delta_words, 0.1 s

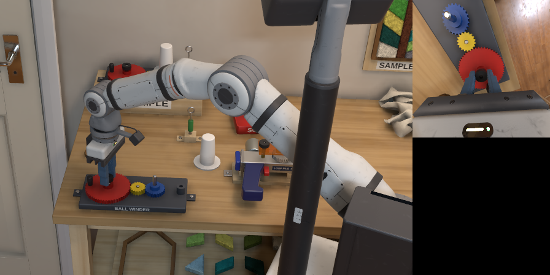R -198 1052 1323, 0 100 0, -35 0 -94, 25. Camera 1111, 2 57 82, 100 -4 0

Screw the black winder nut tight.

R up 1 open 11
